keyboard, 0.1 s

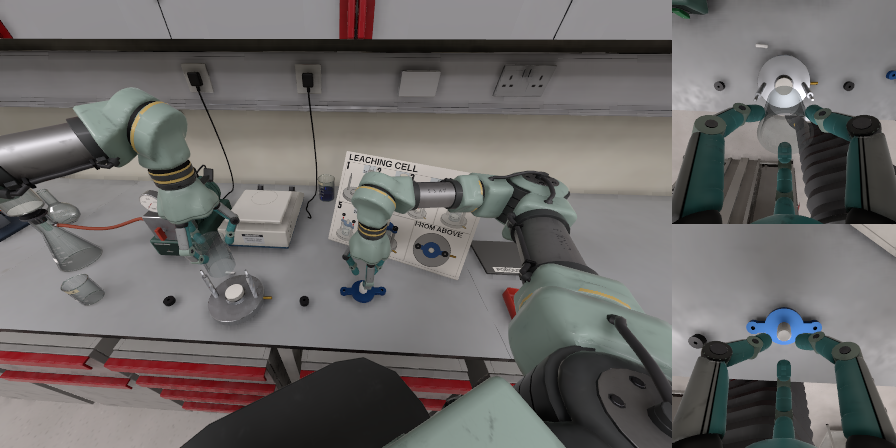R 75 468 353, 0 100 0, 87 0 -49, 32, tips 0 -25 146, 20 12 146, -20 12 146. L -263 336 330, 0 100 0, 87 0 50, 53, tips 0 36 146, 30 -16 146, -30 -16 146. Base. Head -24 40. Camera 551, 0 65 76, 100 0 0

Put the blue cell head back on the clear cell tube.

R> f7 x6 L> f17 x15
